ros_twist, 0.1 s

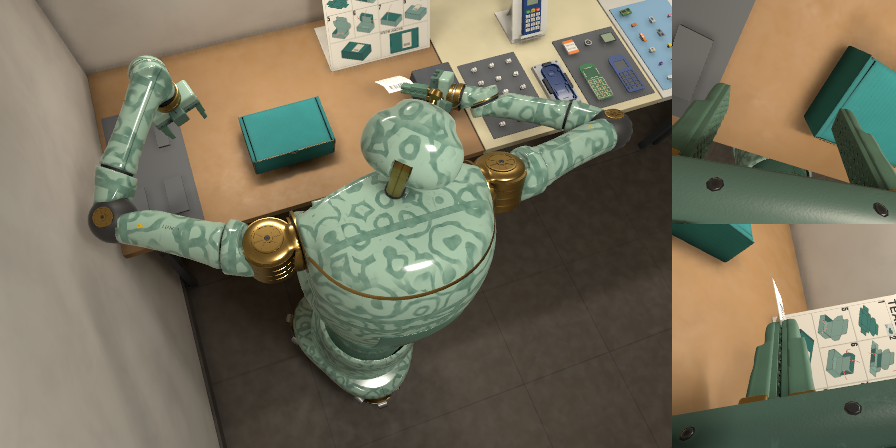R 472 -227 967, 64 71 -30, 42 0 91, 0. L 503 344 1012, 10 -14 -99, 28 -95 16, 80. Base. Camera -214 252 2046, 32 -15 -93, -32 -95 4

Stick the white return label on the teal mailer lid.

right_twist: {linear: {x: 0.032, y: 0.230, z: 0.010}, angular: {x: 0.02, y: 0.24, z: -0.02}}
right_gripper: {position: 0.000}
left_twist: {linear: {x: 0.000, y: 0.000, z: 0.000}, angular: {x: 0.00, y: 0.00, z: 0.00}}
left_gripper: {position: 0.080}
cmd_vel: {linear: {x: 0.000, y: 0.000}, angular: {z: 0.00}}
